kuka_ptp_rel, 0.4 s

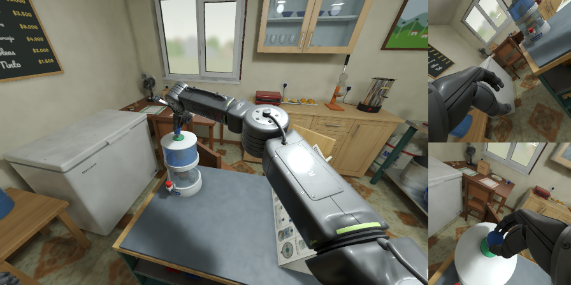R joints 104 17 -102 47 75 -65 80, 754 -164 362, 20 26 -94, 78 -63 -1, 27, tips 12 18 104, 20 57 105, 4 57 105, -9 36 47, -18 35 43. L joints 75 93 -103 118 62 -10 17, 456 353 158, 29 -13 -95, -87 39 -31, 36, tips 12 -15 104, 20 -63 105, 5 -64 106, -8 -34 56, -18 -33 50. Torso joints 795. Base. Head -26 32. Camera 134 -38 667, 76 -37 -53, -44 -90 0

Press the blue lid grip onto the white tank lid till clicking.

R: PTP_REL {A1 -0.36, A2 -0.50, A3 0.28, A4 -1.53, A5 0.48, A6 -0.15, A7 -1.26}
R: GRIP(11.8)
L: PTP_REL {A1 0.05, A2 0.08, A3 -0.03, A4 0.13, A5 -0.30, A6 -0.04, A7 0.27}
L: GRIP(36.4)
